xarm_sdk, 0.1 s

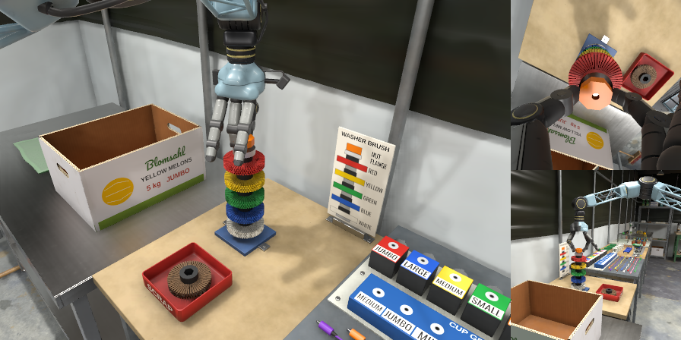R 802 263 296, 0 -1 -100, -74 -68 0, 39, tips 0 -33 176, 30 117 164, 0 29 177, -30 118 163. Camera 441 -408 664, 44 74 -51, 86 -51 0
arm.set_servo_cartesian([802.4, 262.9, 296.0, 179.8, -0.5, -47.5])
arm.set_gripper_position(215)
arm.move_thumb(0.0, -32.7, 175.6)
arm.move_index(30.3, 116.6, 163.7)
arm.move_middle(0.0, 29.1, 177.5)
arm.move_ring(-30.3, 117.6, 162.9)

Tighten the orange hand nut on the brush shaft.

arm.set_servo_cartesian([801.7, 263.6, 296.8, 179.8, -0.5, -66.5])
arm.set_gripper_position(133)
arm.move_thumb(0.0, -15.1, 170.7)
arm.move_index(30.3, 108.6, 169.7)
arm.move_middle(0.0, 3.1, 168.5)
arm.move_ring(-30.3, 109.7, 168.9)
